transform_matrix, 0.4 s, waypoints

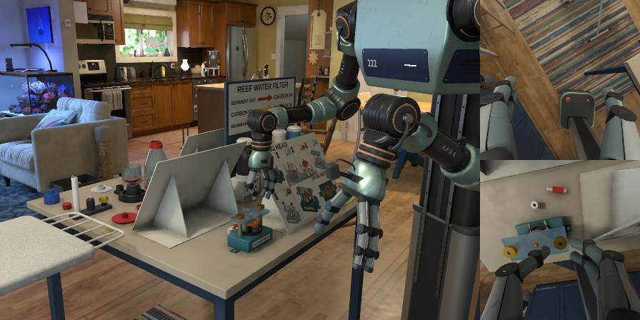R 291 -355 945, 0 0 -100, -90 -43 0, 30, tips 0 -24 146, 12 23 147, -12 23 147. L 369 243 1062, 34 0 -94, 0 -100 0, 126, tips 0 75 145, 12 -74 147, -12 -74 147. Base. Camera 749 845 1386, -30 -92 -25, -95 31 1
right matrix: 0.434 -0.901 0.003 0.291 -0.901 -0.434 -0.001 -0.355 0.002 -0.003 -1.000 0.945; gripper: 0.030; thumb: 0.000 -0.024 0.146; index: 0.012 0.023 0.147; middle: -0.012 0.023 0.147
left matrix: 0.939 0.001 0.344 0.369 0.002 -1.000 -0.003 0.243 0.344 0.003 -0.939 1.062; gripper: 0.126; thumb: 0.000 0.075 0.145; index: 0.012 -0.074 0.147; middle: -0.012 -0.074 0.147
base: 0.000 0.000 0.000

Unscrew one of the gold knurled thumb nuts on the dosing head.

right matrix: 0.433 -0.901 -0.001 0.291 -0.901 -0.433 0.004 -0.353 -0.004 -0.001 -1.000 0.914
left matrix: 0.939 0.001 0.343 0.368 0.002 -1.000 -0.003 0.243 0.343 0.003 -0.939 1.062
